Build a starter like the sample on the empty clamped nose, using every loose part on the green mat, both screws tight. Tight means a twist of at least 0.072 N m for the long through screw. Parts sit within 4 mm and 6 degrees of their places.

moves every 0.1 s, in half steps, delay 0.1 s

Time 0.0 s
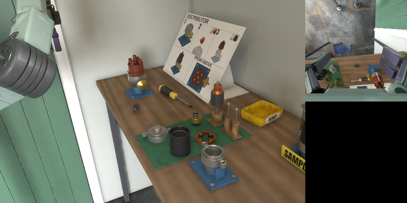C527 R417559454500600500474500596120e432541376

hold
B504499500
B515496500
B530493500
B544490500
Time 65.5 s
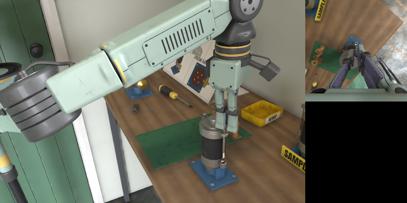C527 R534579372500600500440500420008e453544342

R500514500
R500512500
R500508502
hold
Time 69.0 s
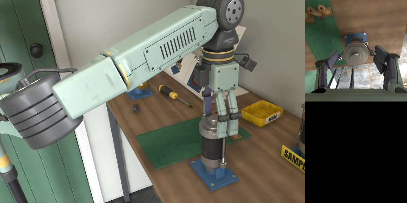C527 R530583383500600500522500402092e454546341

hold
R497500505500502502497
R491496510500502502509
R474496504
R458496497
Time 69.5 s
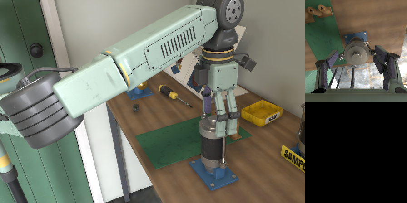C527 R530583384500600500521500402092e454546341

R466494488
R492496482
R523500489
R541500499
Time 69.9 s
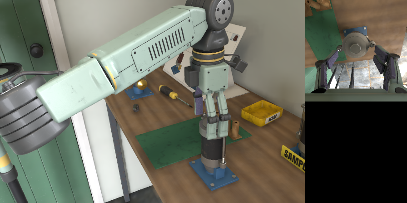C527 R526583382499600500523501403092e450546339

R533500509
R507502516
R477500509
R459498499
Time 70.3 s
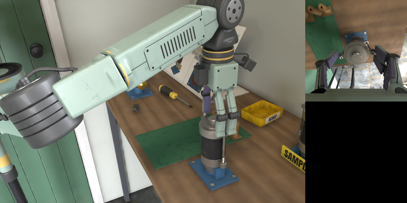C527 R529583384499600500521500402092e454546341

R468496487
R494496482
R523498489
R541502501
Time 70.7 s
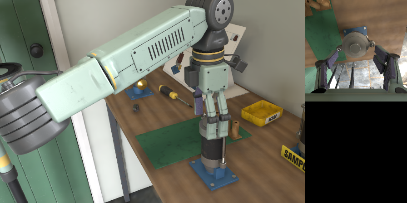C527 R525583382499600500522500403092e449545338

R533502509
R507500516
R477500509
R459498499
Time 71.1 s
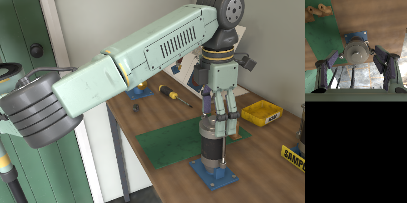C527 R528583383499600500521500402092e452545340

R470498487
R494496482
R523500489
R541500501
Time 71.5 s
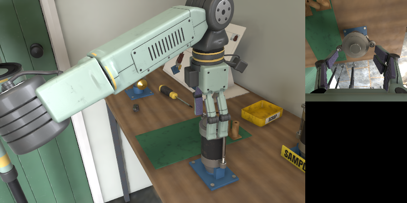C527 R525583382499600500523501403093e450546339

R535500510
R509500516
R477500509
R460500497
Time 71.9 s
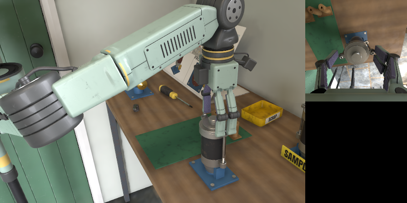C527 R528583383500600500521500402092e452545341

R468498487
R494498482
R525500489
R543502501
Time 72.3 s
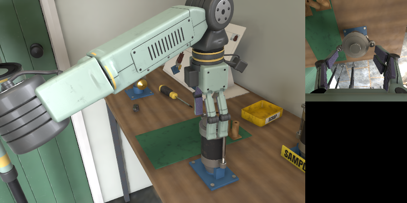C527 R525583382499600500522500403092e449545338

R533500509
R507500516
R475500509
R460500497
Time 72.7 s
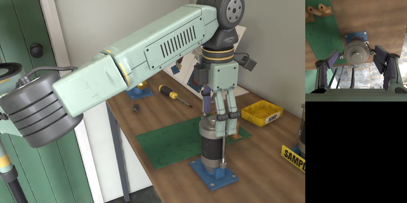C527 R528583383500600500521500402092e452545341

R470500487
R494500482
R523500489
R541500499
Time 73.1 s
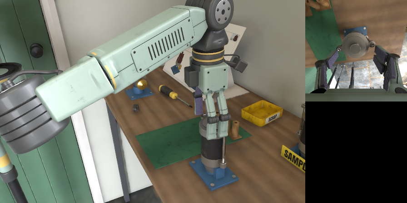C527 R525583382499600500522500403092e449545338

R533500509
R509500516
R477500509
R459500499
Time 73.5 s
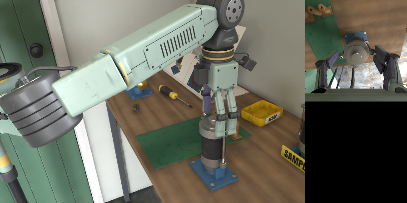C527 R529583384499600500521500402092e453545341

R468500487
R494500482
R525500489
R541500501
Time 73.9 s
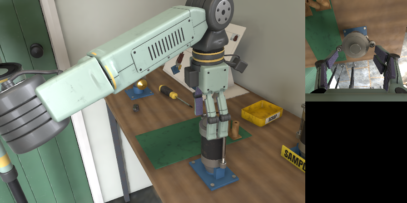C527 R525583382499600500522500403092e449545338

R533500509
R507500516
R477500509
R459498499
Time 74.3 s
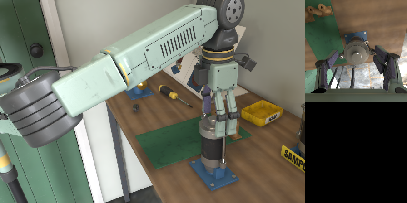C527 R528583383499600500521500402092e452545340

R468496487
R494498482
R525500489
R543502501
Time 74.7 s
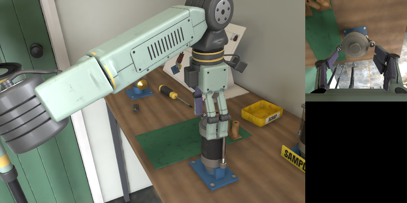C527 R526583382499600501523501403093e450545339

R533502509
R507500516
R477500509
R459498499
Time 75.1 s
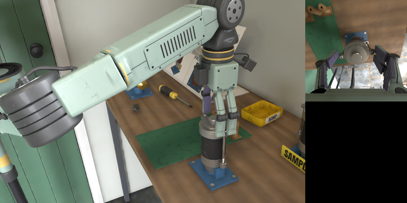C527 R529583384499600500521500402092e453545341

R470498487
R494498482
R523500489
R541502501
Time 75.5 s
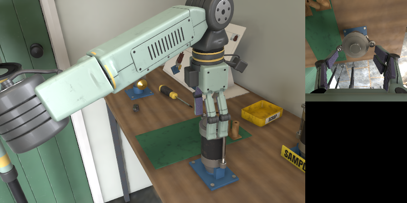C527 R525583382499600500523501403093e450545339

R535500510
R509500516
R477500509
R460500497
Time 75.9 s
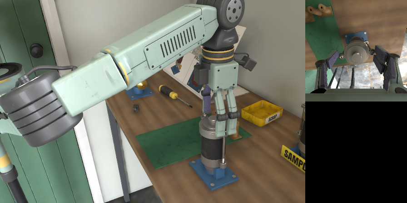C527 R528583383500600500521500402092e452545341

R468498487
R494498482
R525500489
R541502501
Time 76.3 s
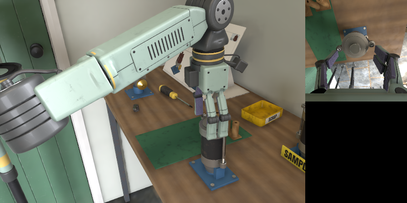C527 R525583382499600500523501403093e450545339

R539502507
R518506512
R504504509
hold
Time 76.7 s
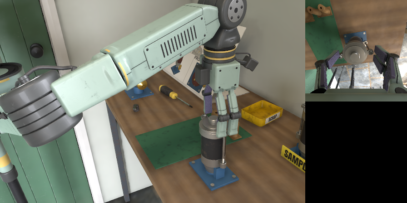C527 R530583383499600501522501402090e453545342

hold
hold
R499500506
R492500508
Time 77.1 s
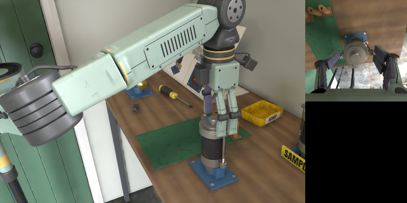C527 R530583384499600500521500402090e454545342

R474502504
R458500497e473504475
R462500485e477508476
R490500481
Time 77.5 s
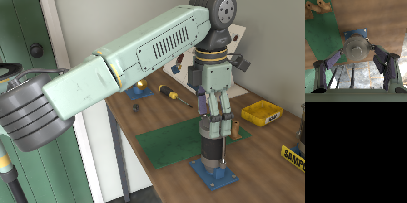C527 R525583382500600500521500402090e450546338

R523502489
R541504501
R529504517
R505504524
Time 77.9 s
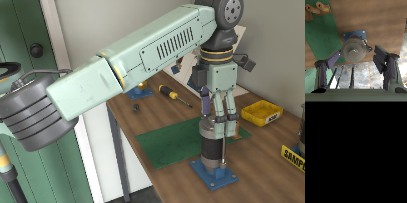C527 R529582382499600501522501402091e452546340

R477502513
R459500499
R466498488
R490500481
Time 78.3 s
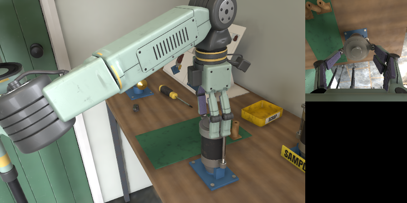C527 R525583382500600500521500402090e450546338

R523502489
R541504501
R529504517
R503504523
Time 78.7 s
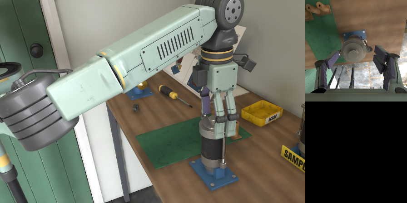C527 R530583382499600501522501402090e453546341

R475502513
R459500499
R468500489
R494500482
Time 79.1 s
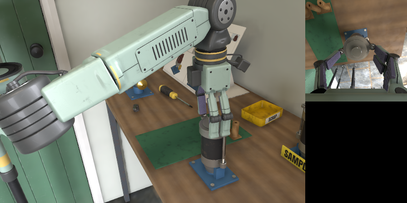C527 R525583383500600500521500402091e450546339

R523500489
R539504501
R525504516
R501504523
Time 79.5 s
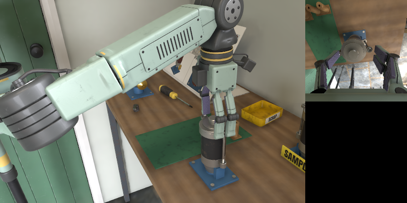C527 R529583382499600501521501402090e453546341

R476502515
R461500499
R472500489
R496500483
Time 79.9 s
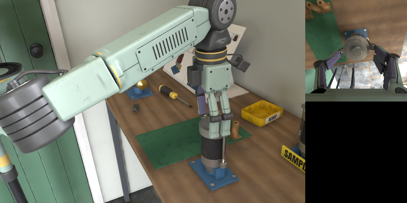C527 R525583382500600500521500402090e450545338

R521500488
R537502500
R523504515
R499504522
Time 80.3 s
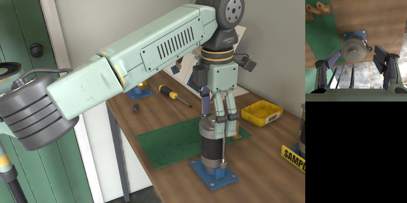C527 R530582382499600501522501402090e453546341

R474502515
R463500500
R474500490
R499504479
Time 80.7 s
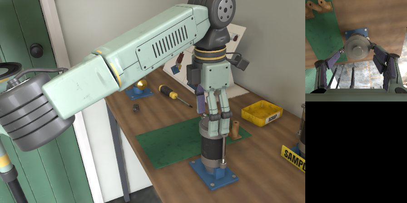C527 R525582383500600500522500402090e450545338

R524504485
R537502498
R525500508
R501500515
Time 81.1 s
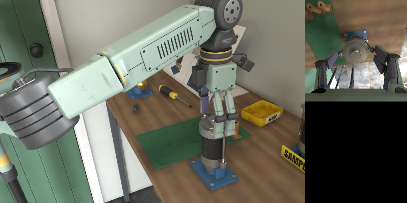C527 R529583383499600500522501402091e453546341

R475500509
R463498500
R474498488
R498498483
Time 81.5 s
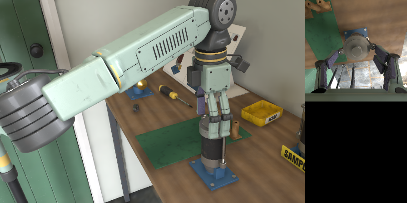C527 R525583383500600500521500402092e451545339

R525500487
R539500499
R527500508
R501498515
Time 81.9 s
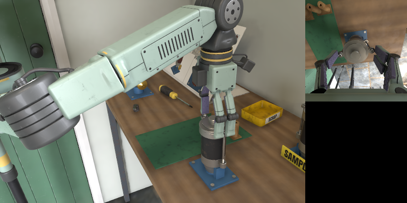C527 R530583383499600500522501402091e453546341

R475498509
R461498499
R474498488
R498498483
